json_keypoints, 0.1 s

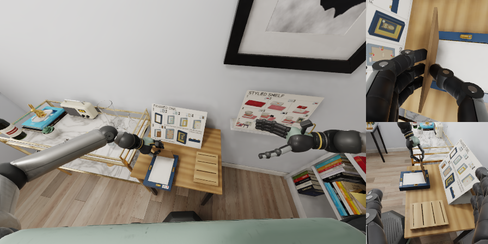R 398 -326 429, 30 89 -34, 95 -30 7, 126, tips 0 -75 145, 23 74 147, 0 74 147, -23 74 147. L 506 133 173, 25 -50 -83, -93 13 -35, 3, tips 0 12 145, 23 -8 146, 0 -8 147, -23 -8 146. Base. Camera 132 -4 843, 66 -2 -75, -3 -100 0
{"right": {"points": [361.9, -432.7, 469.8, 328.9, -304.2, 423.5, 468.0, -348.0, 433.5], "thumb": [0.0, -75.3, 145.1], "index": [23.0, 73.6, 146.7], "middle": [0.0, 73.6, 146.7], "ring": [-23.0, 73.6, 146.7]}, "left": {"points": [476.4, 192.3, 272.7, 495.8, 134.2, 169.0, 516.8, 131.3, 176.9], "thumb": [0.0, 12.3, 144.8], "index": [23.0, -7.8, 146.4], "middle": [0.0, -7.9, 147.1], "ring": [-23.0, -8.2, 146.2]}, "base": [0.0, 0.0, 0.000]}

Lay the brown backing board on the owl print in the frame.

{"right": {"points": [362.5, -432.5, 469.8, 329.4, -304.0, 423.6, 468.5, -347.8, 433.3]}, "left": {"points": [476.6, 192.4, 272.5, 490.4, 134.9, 166.7, 522.6, 130.6, 178.9], "thumb": [0.0, 19.0, 144.8], "index": [23.0, -15.9, 146.4], "middle": [0.0, -14.8, 147.1], "ring": [-23.0, -14.0, 146.2]}, "base": [-0.1, 0.0, 0.000]}
